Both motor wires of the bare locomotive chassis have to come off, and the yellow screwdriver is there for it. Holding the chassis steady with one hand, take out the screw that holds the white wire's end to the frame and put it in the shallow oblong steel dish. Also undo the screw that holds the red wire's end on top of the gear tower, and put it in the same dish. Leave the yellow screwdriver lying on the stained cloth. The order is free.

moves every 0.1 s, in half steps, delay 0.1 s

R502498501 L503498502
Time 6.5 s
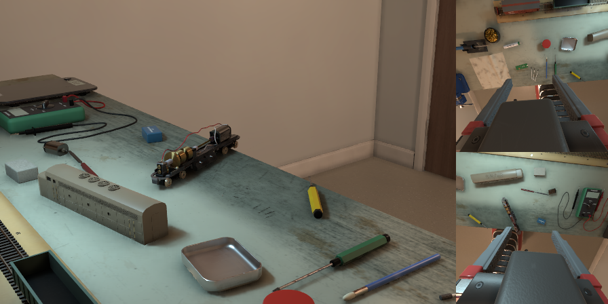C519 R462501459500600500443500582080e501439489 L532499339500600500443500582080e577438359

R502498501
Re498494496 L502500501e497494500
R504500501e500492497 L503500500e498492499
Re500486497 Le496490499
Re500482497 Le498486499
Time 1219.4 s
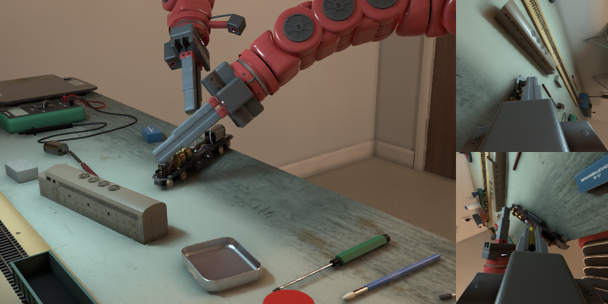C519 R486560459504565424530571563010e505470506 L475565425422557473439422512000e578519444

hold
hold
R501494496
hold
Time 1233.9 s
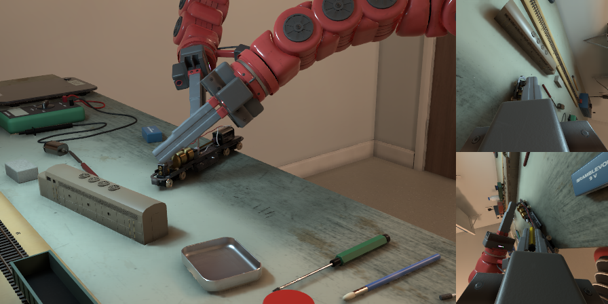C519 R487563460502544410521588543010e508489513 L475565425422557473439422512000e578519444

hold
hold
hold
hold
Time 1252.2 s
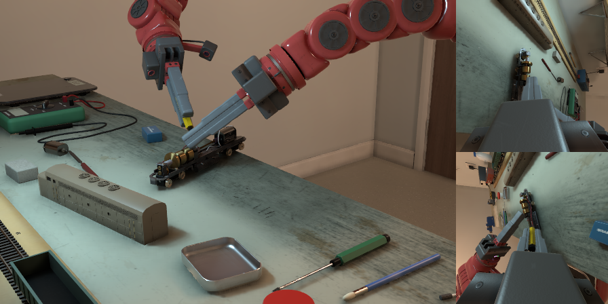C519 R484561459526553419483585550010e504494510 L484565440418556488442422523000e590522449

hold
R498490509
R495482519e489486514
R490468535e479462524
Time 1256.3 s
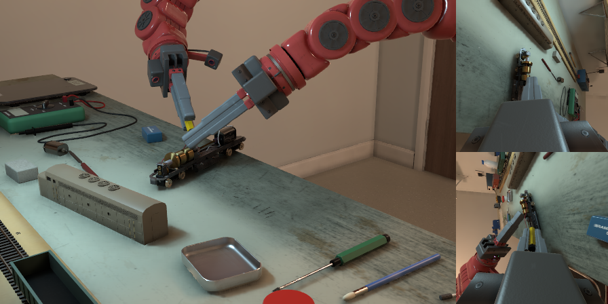C519 R484563459524547415487588545010e502494517 L484565440418556488442422523000e590522449

hold
R501500498
hold
R502498497
hold
R502498497
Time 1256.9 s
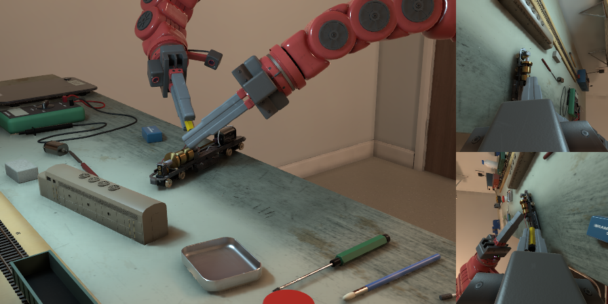C519 R484563459524547415487588545010e502495517 L484565440418556488442422523000e590522449

R502498497
hold
hold
R502496497
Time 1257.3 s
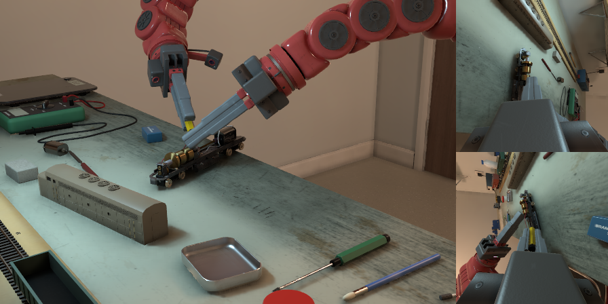C519 R484563459523547415487588545010e501494516 L484565440418556488442422523000e590522449

hold
hold
hold
hold
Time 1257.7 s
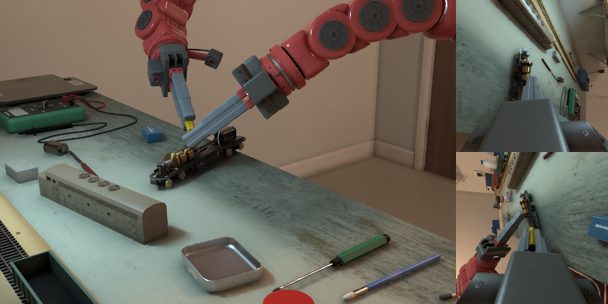C519 R484563459523548415487588546010e501493516 L484565440418556488442422523000e590522449

R501496498
hold
hold
hold
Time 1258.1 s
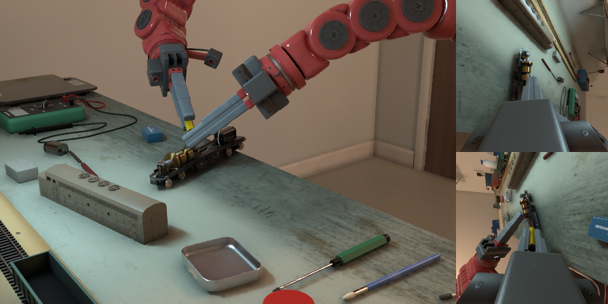C519 R484563459523548415487588546010e501493516 L484565440418556488442422523000e590522449

hold
R504496498
R504494498
hold
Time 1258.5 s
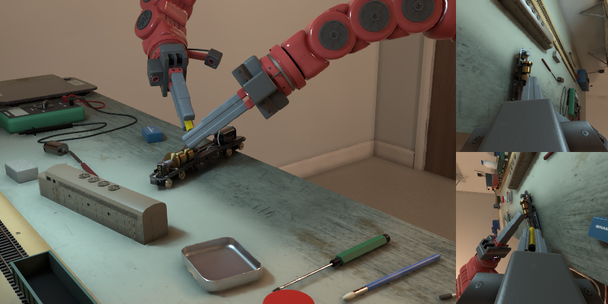C519 R484563459523547415487588546010e501493516 L484565440418556488442422523000e590522449

hold
hold
hold
hold
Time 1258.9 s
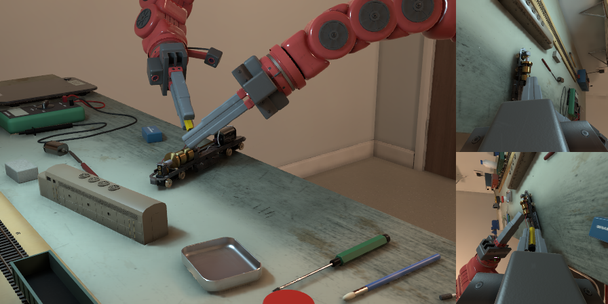C519 R484563458523548415486588546010e500491516 L484565440418556488442422523000e590522449

hold
hold
R504496498498500499500
hold
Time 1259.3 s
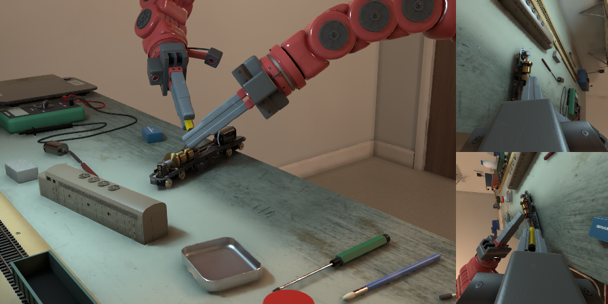C519 R484563458523548415487588546010e500491516 L484565440418556488442422523000e590522449

hold
hold
hold
hold
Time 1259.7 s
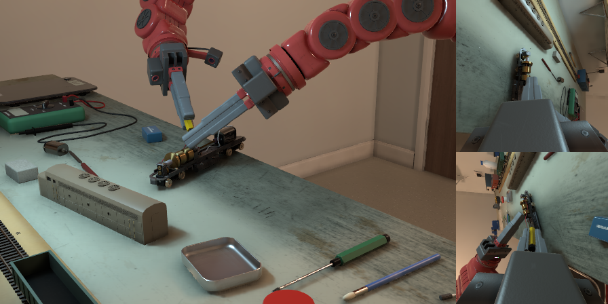C519 R484563458523548415487588546010e500491516 L484565440418556488442422523000e590522449

hold
hold
hold
hold
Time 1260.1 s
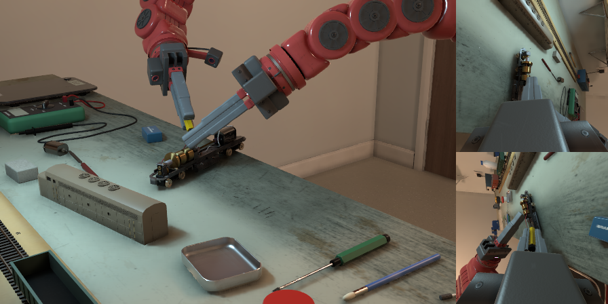C519 R484563458523548415487588546010e500491516 L484565440418556488442422523000e590522449

hold
hold
hold
hold
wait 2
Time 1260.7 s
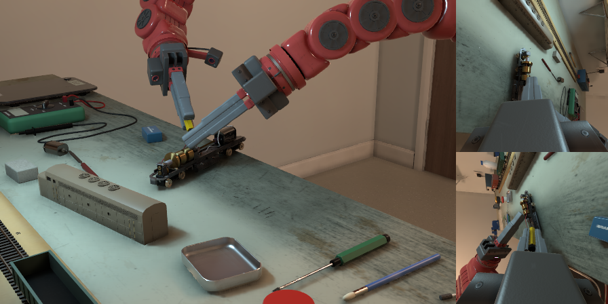C519 R484563458523548415487588546010e500491516 L484565440418556488442422523000e590522449

hold
R503496502
R502498504
R501496506
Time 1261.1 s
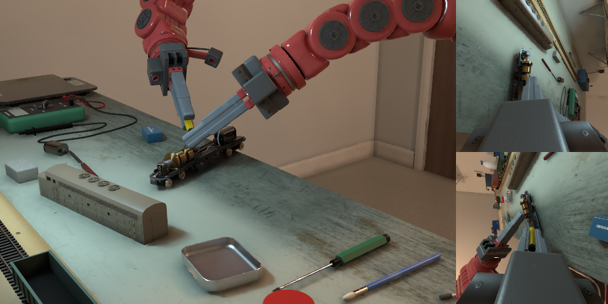C519 R484563459523548415487588546010e500491516 L484565440418556488442422523000e590522449

R501494506
hold
hold
hold
